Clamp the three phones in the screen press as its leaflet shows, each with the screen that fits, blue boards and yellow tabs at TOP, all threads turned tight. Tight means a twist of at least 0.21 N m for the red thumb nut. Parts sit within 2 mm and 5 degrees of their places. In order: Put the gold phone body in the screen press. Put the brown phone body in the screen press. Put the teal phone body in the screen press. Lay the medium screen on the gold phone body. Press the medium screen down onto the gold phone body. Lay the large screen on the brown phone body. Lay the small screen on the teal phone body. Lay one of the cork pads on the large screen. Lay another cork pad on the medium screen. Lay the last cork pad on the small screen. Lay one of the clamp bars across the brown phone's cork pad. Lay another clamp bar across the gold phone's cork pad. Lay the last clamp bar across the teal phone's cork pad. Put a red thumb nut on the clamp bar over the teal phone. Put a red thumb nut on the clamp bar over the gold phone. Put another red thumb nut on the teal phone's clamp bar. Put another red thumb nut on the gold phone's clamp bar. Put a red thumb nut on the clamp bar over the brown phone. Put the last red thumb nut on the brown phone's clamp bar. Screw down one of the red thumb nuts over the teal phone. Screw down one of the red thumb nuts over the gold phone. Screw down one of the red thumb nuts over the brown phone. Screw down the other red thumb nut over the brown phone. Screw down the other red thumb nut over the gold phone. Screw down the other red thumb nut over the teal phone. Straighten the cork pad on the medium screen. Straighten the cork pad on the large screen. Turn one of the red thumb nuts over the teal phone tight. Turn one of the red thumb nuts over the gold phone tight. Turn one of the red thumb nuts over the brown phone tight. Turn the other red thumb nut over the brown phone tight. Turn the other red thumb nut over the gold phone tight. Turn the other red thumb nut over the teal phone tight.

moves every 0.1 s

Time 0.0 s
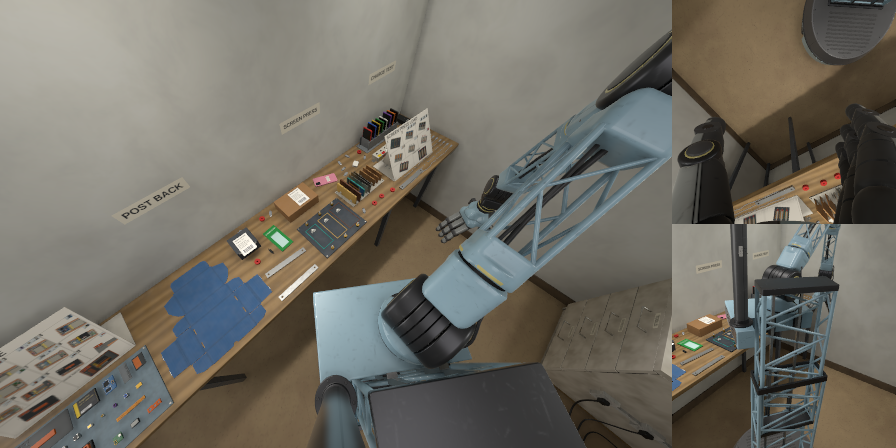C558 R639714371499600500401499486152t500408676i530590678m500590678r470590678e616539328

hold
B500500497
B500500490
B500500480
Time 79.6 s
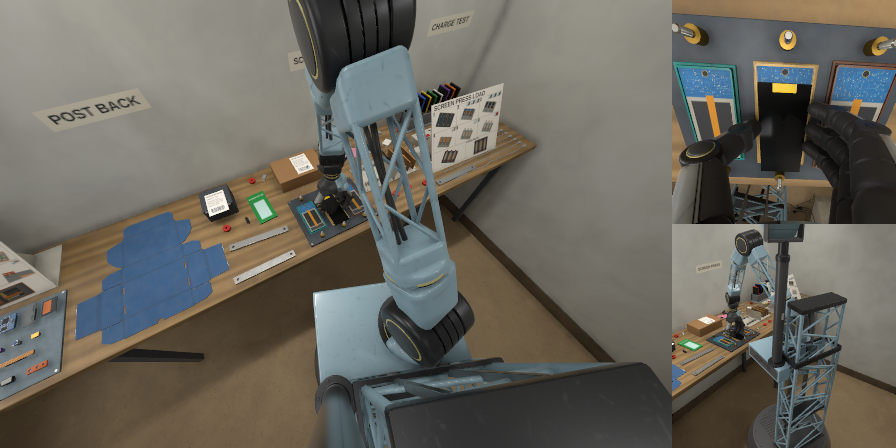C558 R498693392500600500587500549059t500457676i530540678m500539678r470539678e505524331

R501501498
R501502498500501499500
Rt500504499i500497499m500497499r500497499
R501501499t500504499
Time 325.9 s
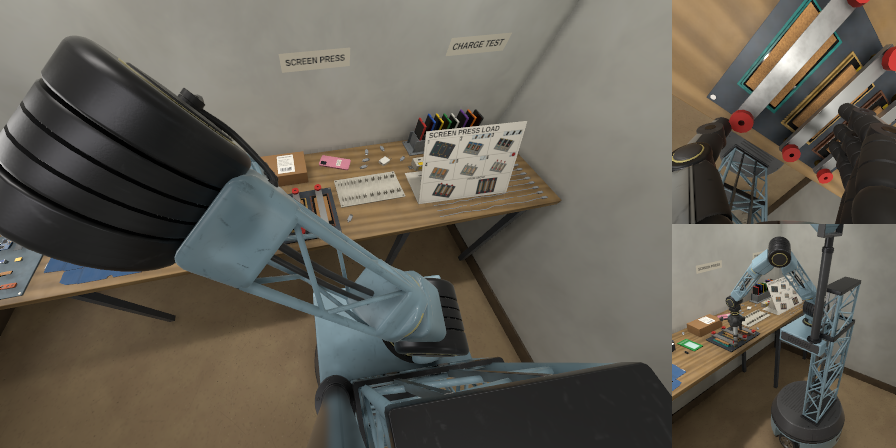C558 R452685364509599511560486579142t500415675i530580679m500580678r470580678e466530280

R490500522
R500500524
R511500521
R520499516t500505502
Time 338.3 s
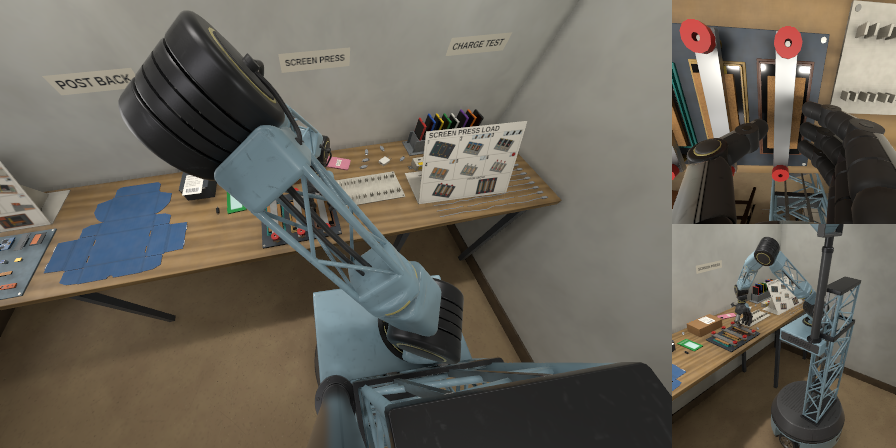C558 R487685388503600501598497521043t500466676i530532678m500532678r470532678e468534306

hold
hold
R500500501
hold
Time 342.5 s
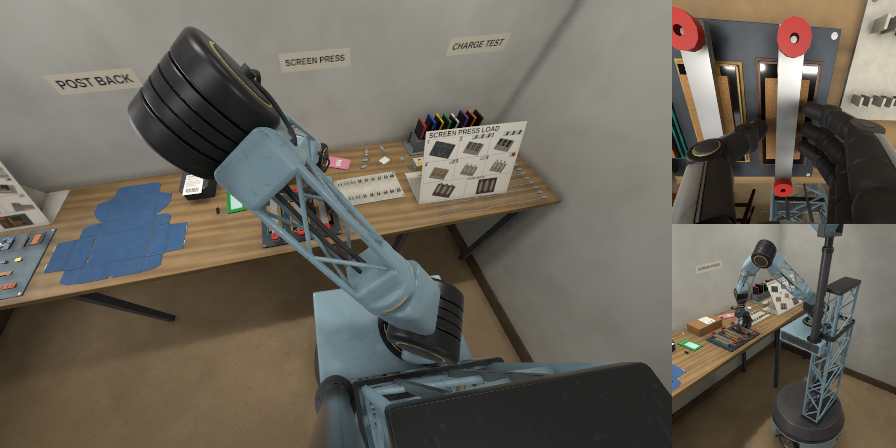C558 R486692388504600501598496521044t500465676i530533678m500532678r470532678e466538309

R501500500
R502500500r500501501
hold
hold
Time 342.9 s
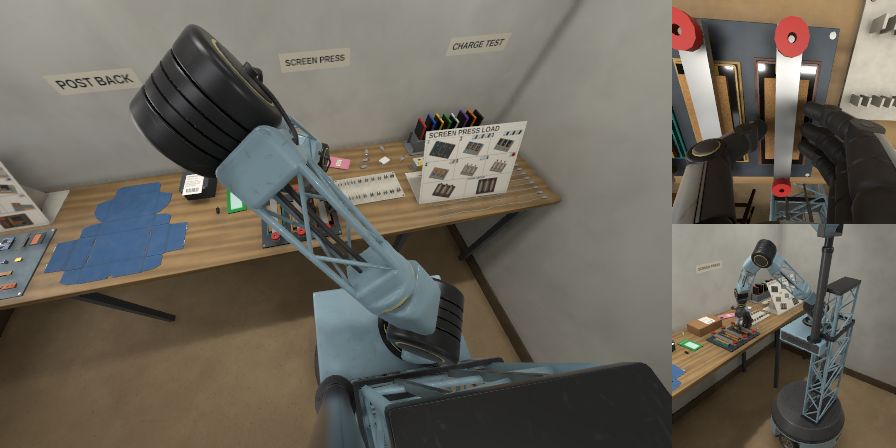C558 R486692388504600501598496521044t500465676i530533678m500532678r470533679e467538310

hold
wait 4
R500494500r500500499
R498487499t500499500i500501500m500501500
R486484497
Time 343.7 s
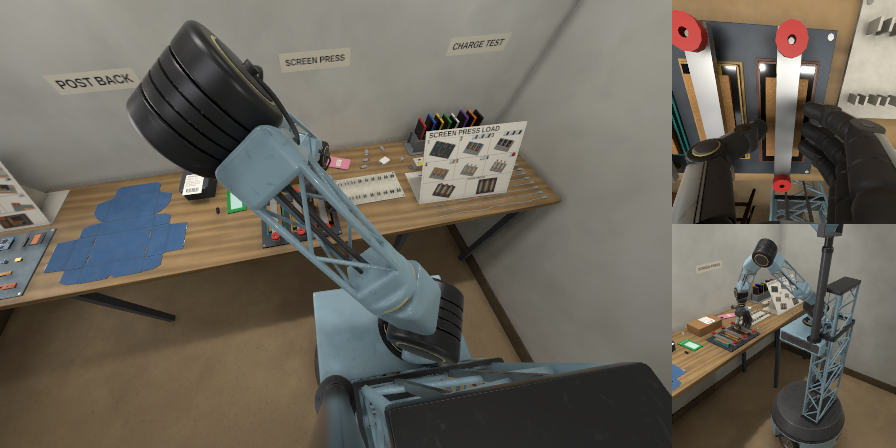C558 R486689388504600501598496521044t500465676i530533678m500533678r470533678e467536308

R473486494t500498500i500502500m500502500r500502500e492499479
R460492491e485504476
R453498489e483508477
R458502490t500499500i500501500m500501500e485509483
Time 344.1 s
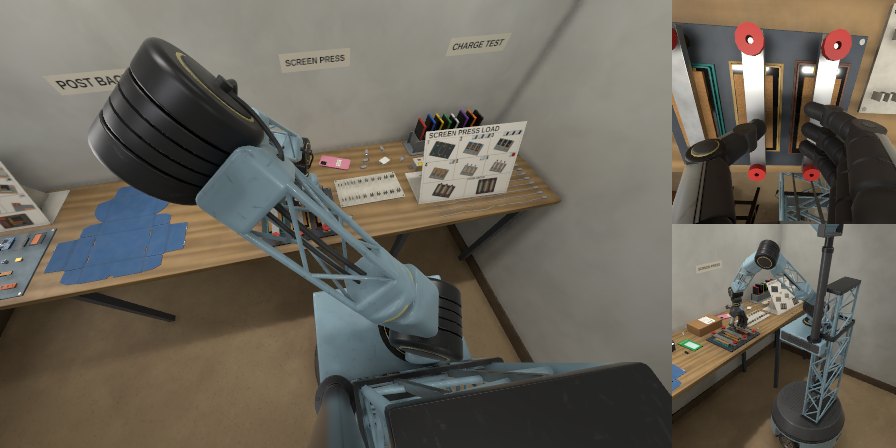C558 R470685385504600501598496521047t500464676i530534678m500534678r470534678e462537298

R469504493e488508489
R484503497e494504495
Re499501499
R500500500
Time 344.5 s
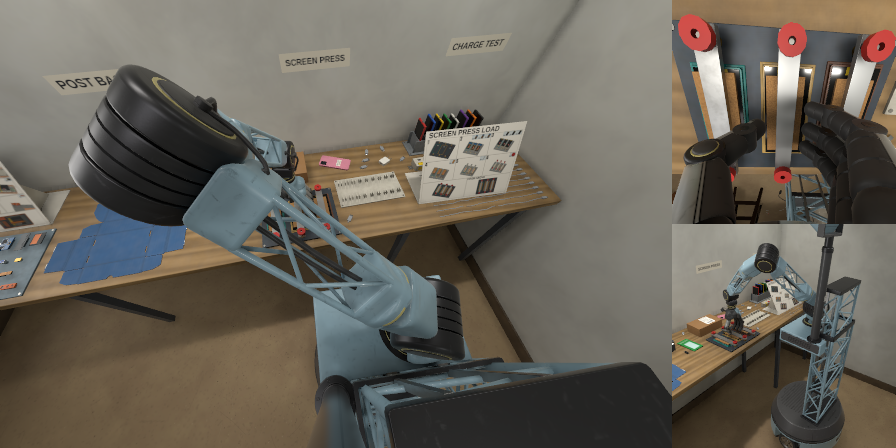C558 R462686383504600501598496521048t500463676i530535678m500535678r470534678e459540295

hold
hold
hold
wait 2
R501507501
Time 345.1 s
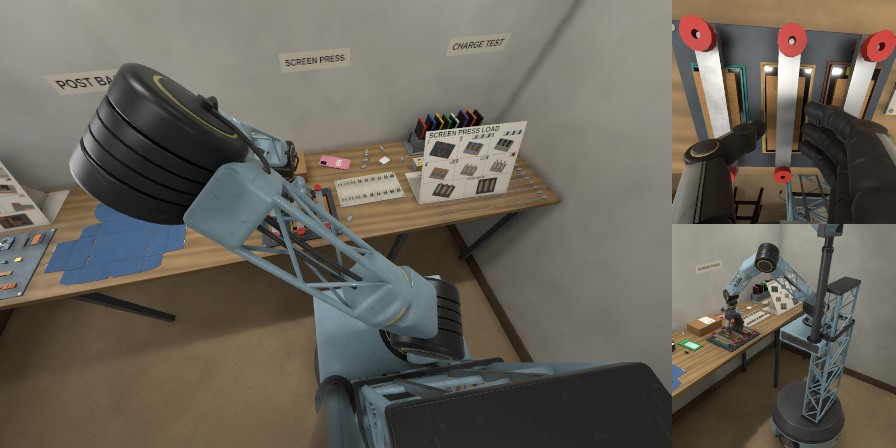C558 R462686383504600501598496521048t500463676i530535678m500535678r470534678e459540295

R501514501500499500500
R500514501
R500509500r500501500
R502504500
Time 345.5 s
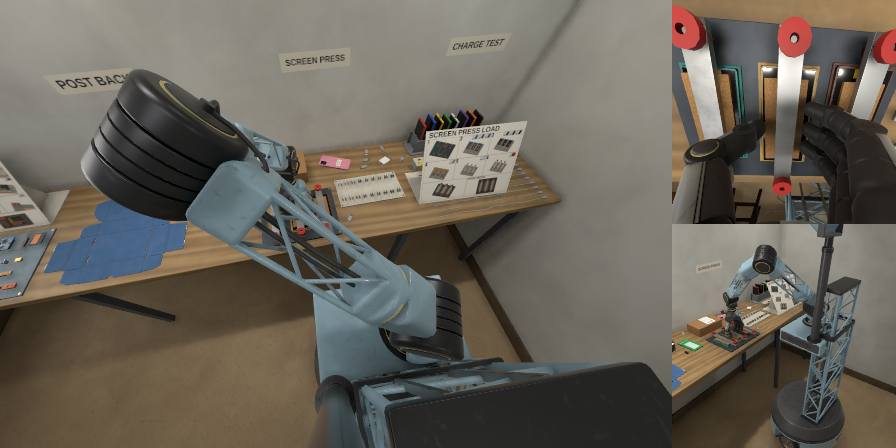C558 R462691383504600501598496522048t500463676i530535678m500535678r470534678e457542298

R503501501
hold
R502500500
hold
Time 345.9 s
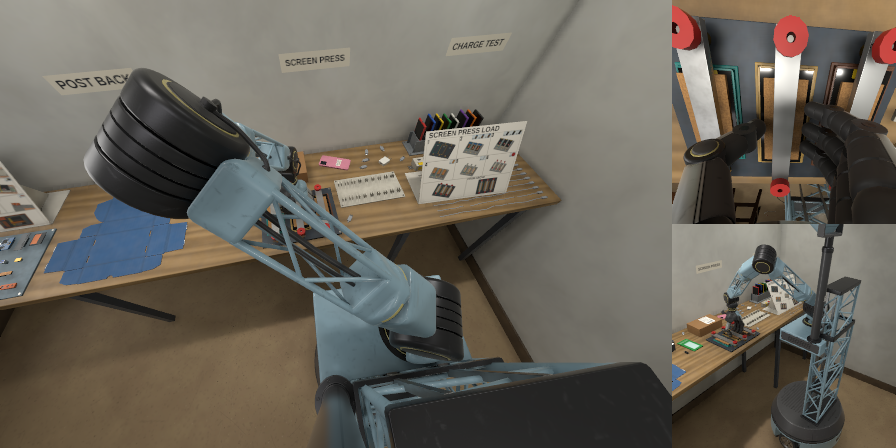C558 R463692383504600501598496522048t500463676i530535678m500535678r470535678e458542299

hold
hold
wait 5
R499500500
hold
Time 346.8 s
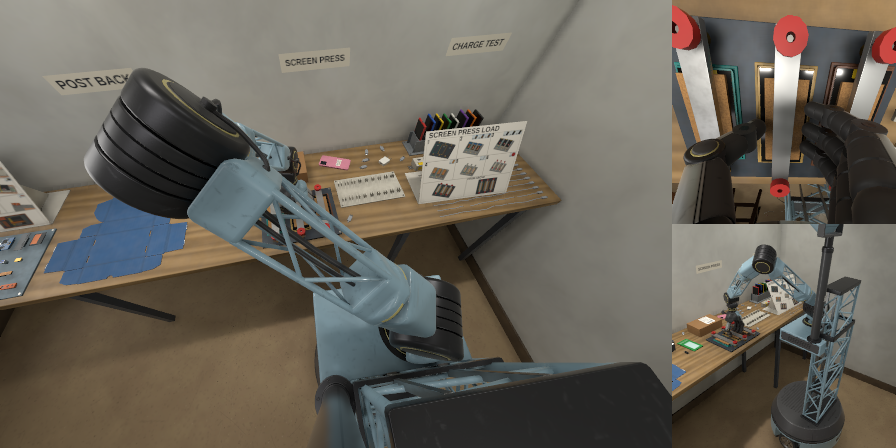C558 R462692383504600501598496522048t500463676i530535678m500535678r470535678e458542299

R499500500
hold
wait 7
R499500499
hold
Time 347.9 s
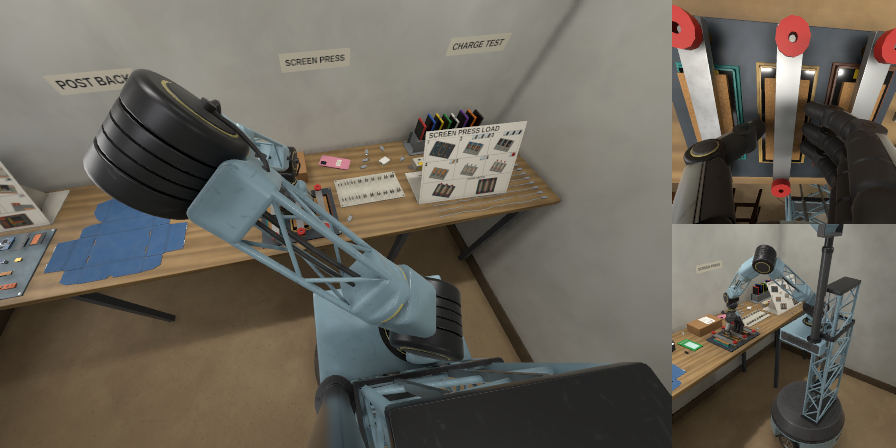C558 R462692383504600501598496522048t500463676i530535678m500535678r470535678e457542298

hold
hold
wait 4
R500493500
R498486500
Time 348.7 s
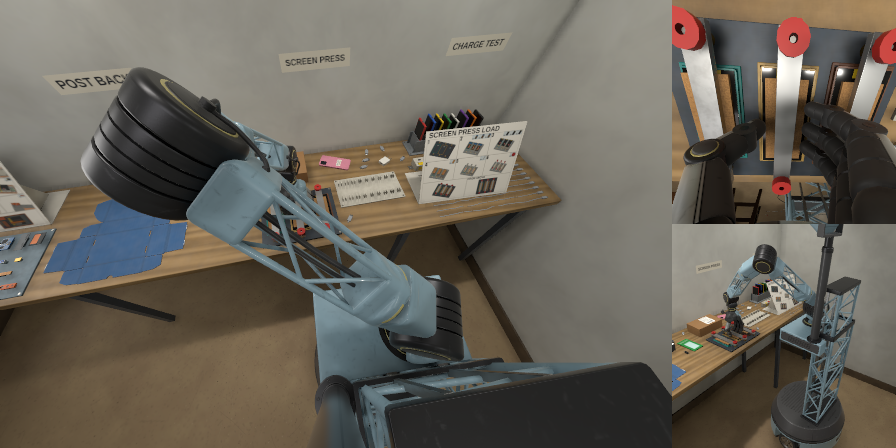C558 R462690383504600501598496522048t500463676i530535678m500535678r470535678e458542298

R487483497
R474485494e495500482
R460492491e488507480
R454498489e485511482
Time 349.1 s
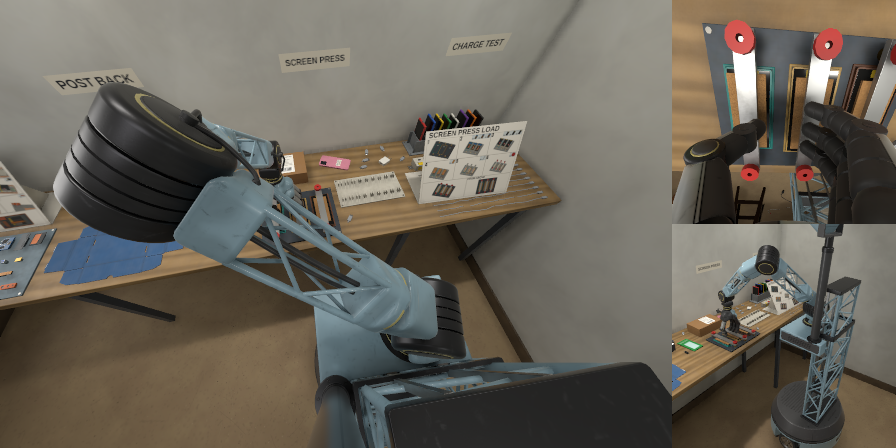C558 R449685380504600501598496521048t500463676i530535678m500535678r470535678e456541291

R459502491e487512486
R469504493e490511492
R483503496500500501500e495505496
hold
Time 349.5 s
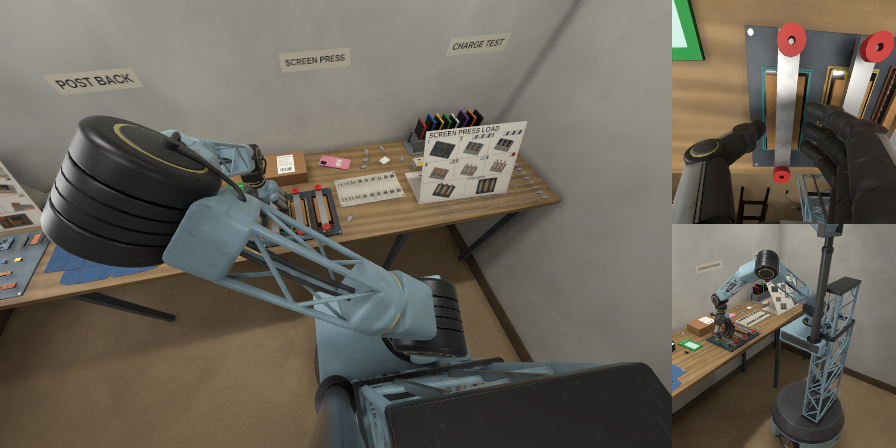C558 R438686378504600501598496521048t500463676i530535678m500535678r470535678e451546286

R500500500
hold
hold
hold
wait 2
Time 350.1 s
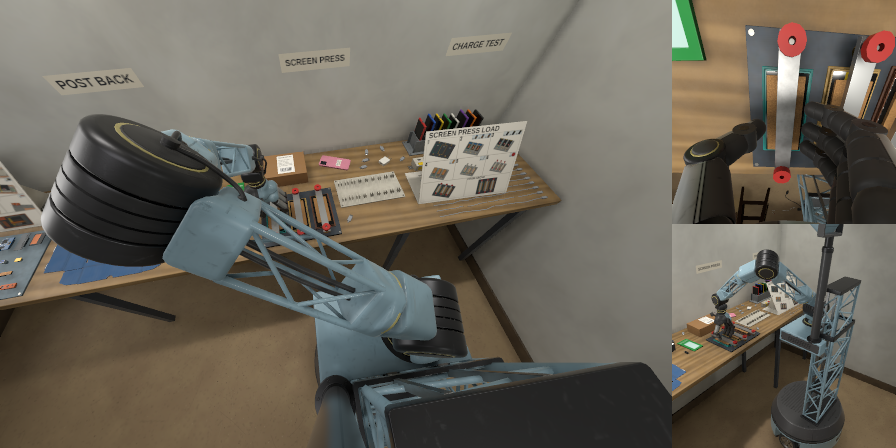C558 R437686378503600501598497521048t500463676i530535678m500535678r470535678e451546286

R501508501
R501515502
R500514502
R500508501
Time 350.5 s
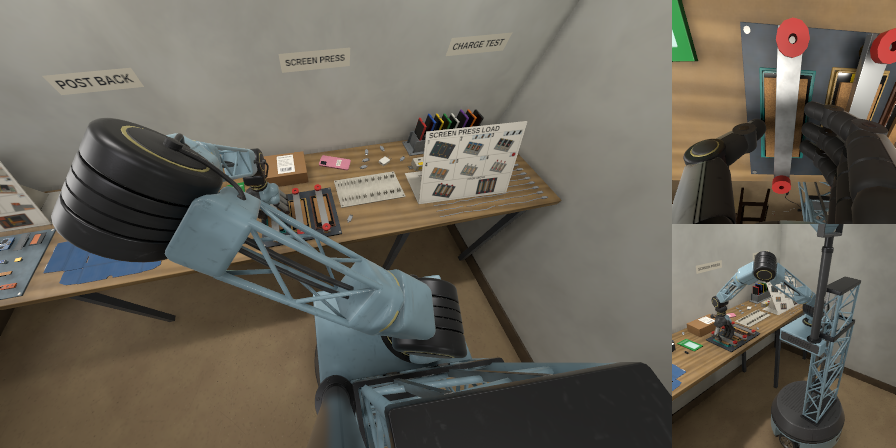C558 R438691378503600501598496521048t500463676i530535678m500535678r470535678e450548289

R501504500
R502502500
hold
hold
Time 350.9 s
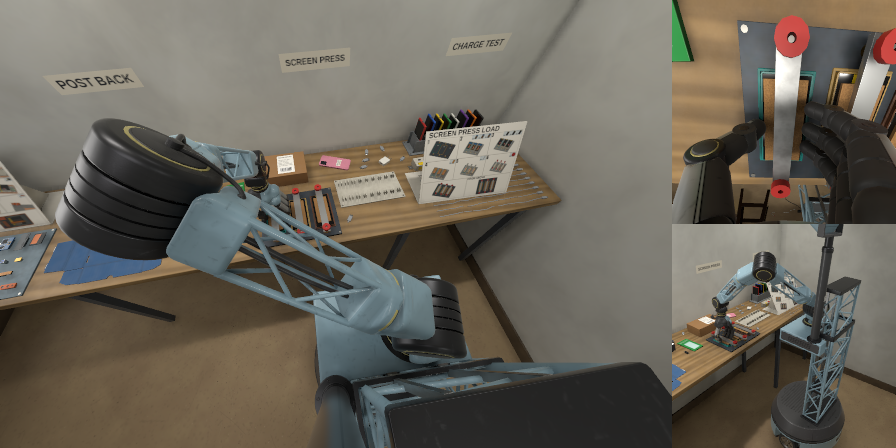C558 R438692378503600501598497521049t500463676i530535678m500535678r470535678e450548289

hold
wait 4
R501494500
R501487500
R500480500
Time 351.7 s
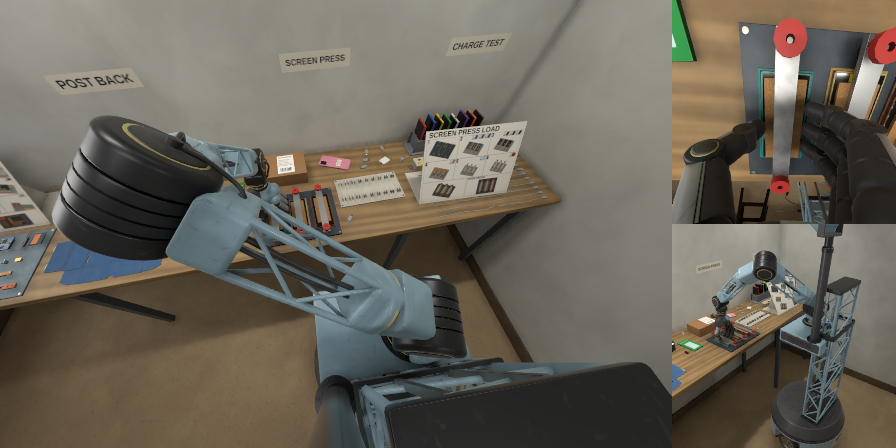C558 R438690378503600501598497521049t500463676i530535678m500535678r470535678e451547288

R500478500
R500486500
hold
hold
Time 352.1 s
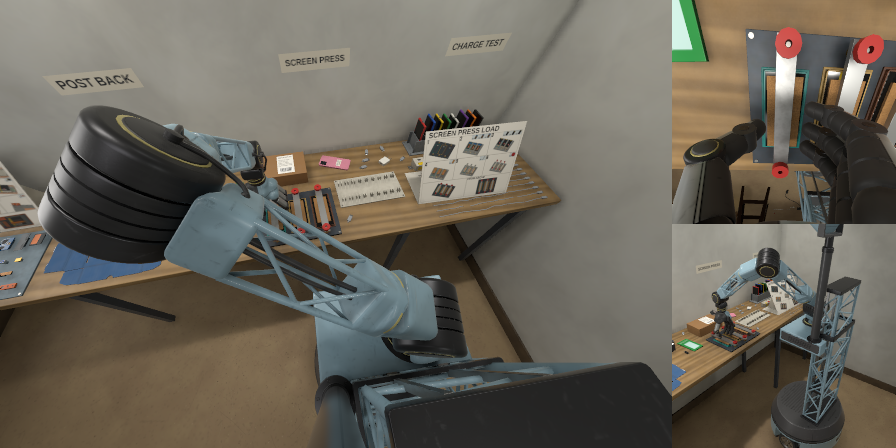C558 R438684378503600501598497521049t500463676i530535678m500535678r470535678e453544287

hold
R501497500500481500500t500502500i500498500m500499500r500499500e506494504
R501495500500462500500t500501500i500499500m500499500r500500501
R501494500499454500500t500506499i500497500m500497500r500497500
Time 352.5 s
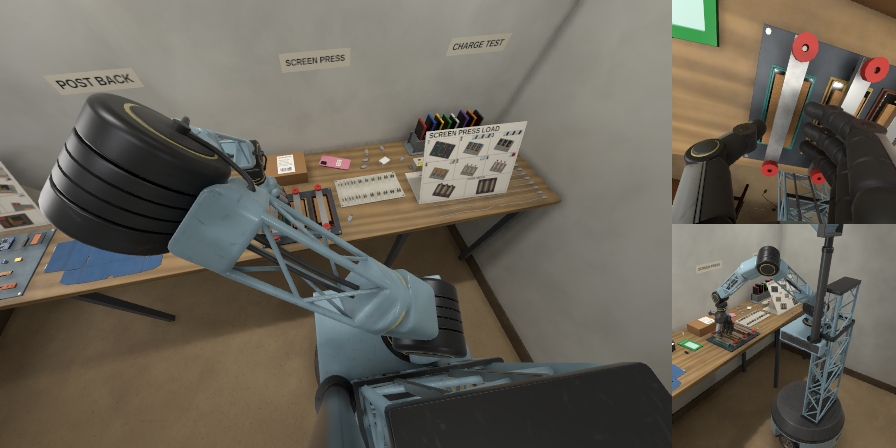C558 R438683378503600502588497548047t500464676i530534678m500534678r470535678e456541288

R501494500499452500500t500501500i500499500m500499500r500499500e522481515
R501495500500452501500t500504500i500496500m500496500r500496500e522483514
R501497498500452501500t500505499r500497499
R501499497500452500500t500501500i500499500m500499500r500499500
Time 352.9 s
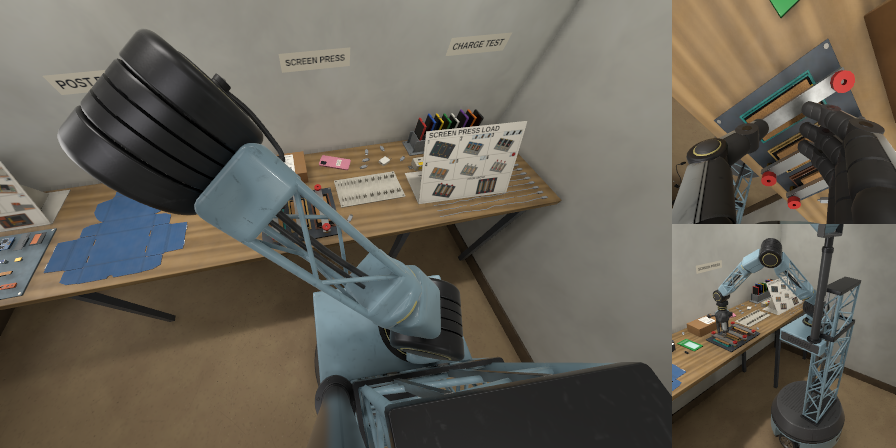C558 R438681378501600502533497594040t500468675i530531678m500531678r470532678e466533295

R501500495500452500500t500501500i500499500m500499500r500499500
R502500493499452500500t500506499i500497500m500497500r500496500
R503499491499452500500t500500501i500499500m500499500r500499500
R503500490499451500500r500499500e520489512
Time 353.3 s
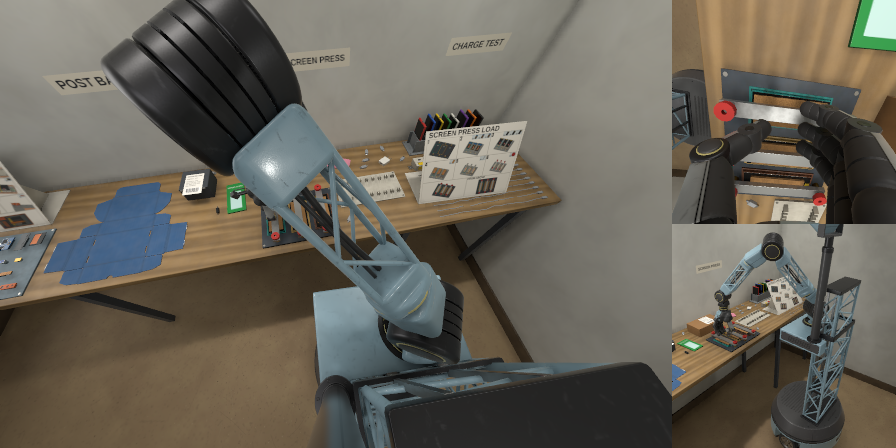C558 R439681375499600502461498592035t500471675i530529678m500529678r470529678e476527302

R503500488500450500500t500497501e519490511
R504500487500450500500e520490511
R505500485499450500500e520491511
R504500484499449500500
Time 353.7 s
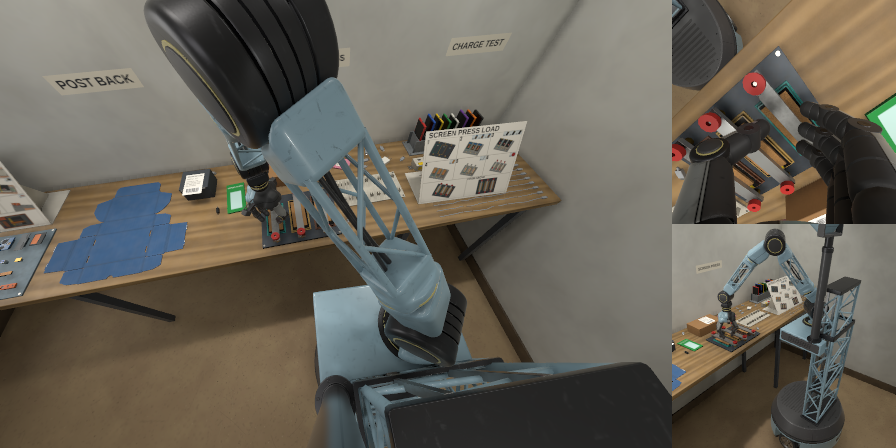C558 R440681369498600500408498540038t500469676i530529678m500529678r470529678e484523307

R503501484500448499500
R503500484500447499500
R504501483500447500500
R504501484500448500500
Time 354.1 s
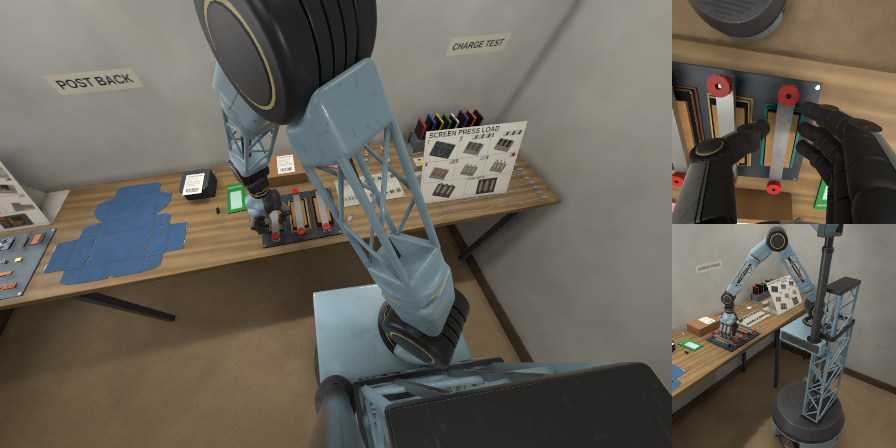C558 R441681362499600499408499461038t500468676i530529678m500529678r470529678e492520311

R504500485500448500500e514496508
R503501486500448499500e512497508
R503501487500448499500e513498510
R503501489499448500500e514499511
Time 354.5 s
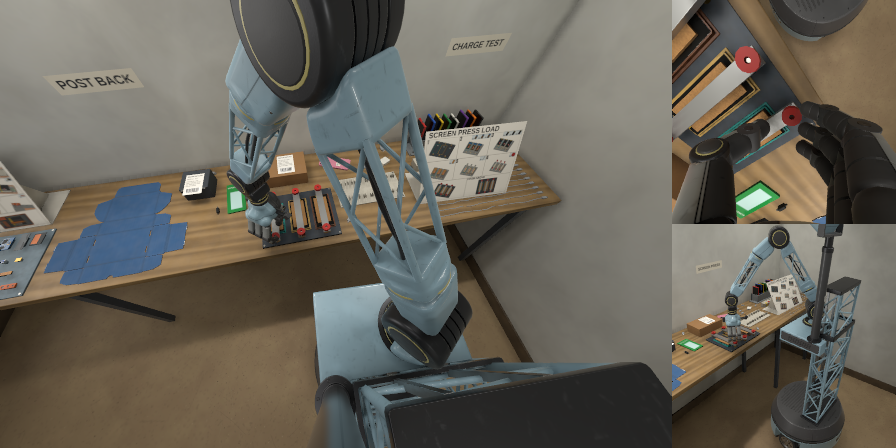C558 R443682355500600500463500407038t500468676i530529678m500530678r470529678e498519315

R503501491499447500500
R502501494500447500500
R501501496500449500500
R500501498500464500500
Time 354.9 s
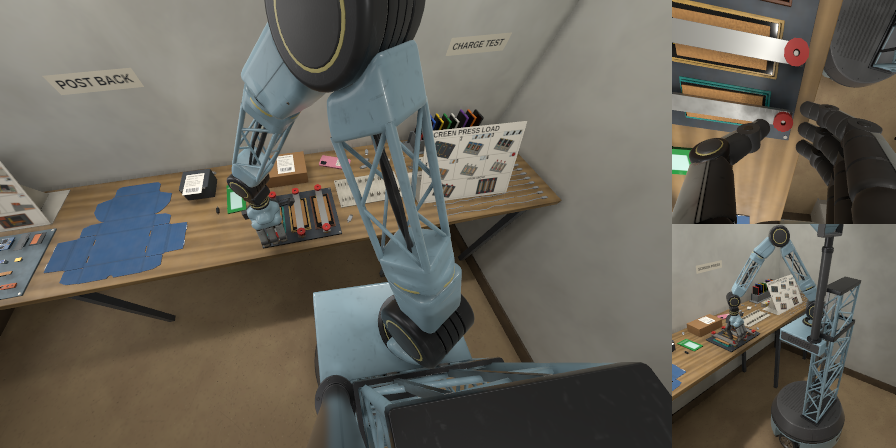C558 R443682352500600500541499409038t500468676i530529678m500530678r470529678e504519321

R500500499500485500500
hold
hold
hold
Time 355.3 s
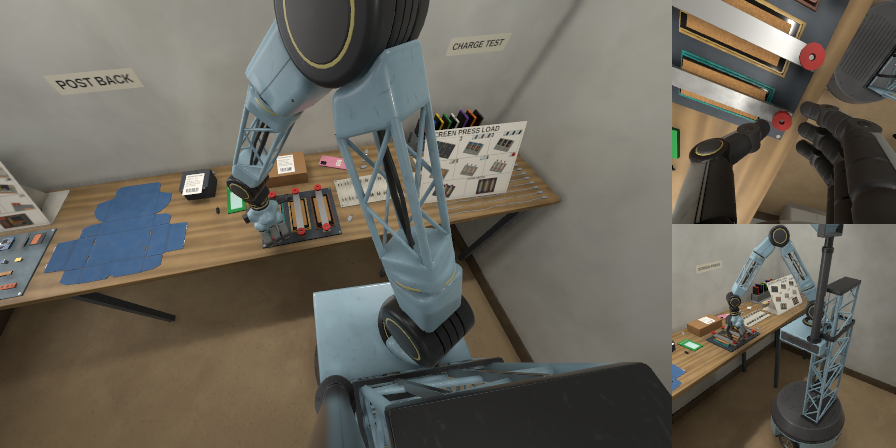C558 R443682352500600500553500415038t500468676i530529678m500530678r470529678e505519322

hold
hold
R499507501
R498513501t500502500i500499500m500499500r500499500
R498514501t500501500i500499500m500500501r500500501
